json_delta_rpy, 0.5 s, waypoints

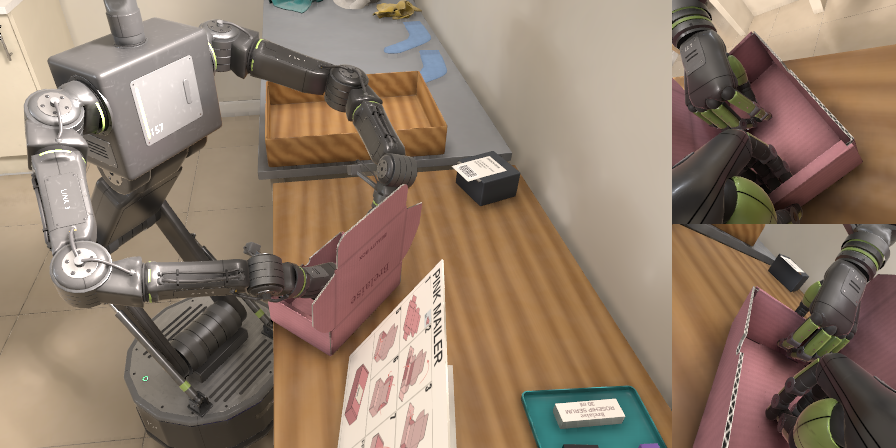R 524 -36 795, 8 21 -98, 35 91 22, 0, tips 14 52 118, 25 49 125, 3 45 121, -13 51 122, -28 53 109. L 541 90 813, 2 21 -98, 11 97 21, 15, tips 16 -31 123, 21 -61 124, 4 -62 123, -12 -64 122, -28 -66 109. Base. Camera 1002 -679 1639, -45 64 -62, 83 56 -3

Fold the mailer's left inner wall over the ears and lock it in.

{"right": {"position": {"x": -2.8, "y": -1.6, "z": -12.0}, "rotation": {"roll": -0.7, "pitch": 0.6, "yaw": -0.2}, "thumb": {"thumb_x": -4.6, "thumb_y": -8.4, "thumb_z": 2.8}, "index": {"index_x": 2.4, "index_y": 5.7, "index_z": 2.0}, "middle": {"middle_x": -1.6, "middle_y": 6.3, "middle_z": 3.4}, "ring": {"ring_x": 0.0, "ring_y": 0.5, "ring_z": 0.0}, "little": {"little_x": -0.1, "little_y": 0.7, "little_z": 0.0}}, "left": {"position": {"x": 0.1, "y": 4.4, "z": -3.1}, "rotation": {"roll": -6.7, "pitch": 0.6, "yaw": -2.3}, "grip": 0.00, "thumb": {"thumb_x": 3.1, "thumb_y": -34.1, "thumb_z": -14.8}, "index": {"index_x": -1.0, "index_y": 20.1, "index_z": -7.3}, "middle": {"middle_x": 0.6, "middle_y": 10.3, "middle_z": -3.4}, "ring": {"ring_x": 0.0, "ring_y": 5.1, "ring_z": 0.0}, "little": {"little_x": 0.0, "little_y": 5.1, "little_z": 0.0}}, "base": {"forward": 0.0, "left": -0.1, "turn_left": 0.0}}
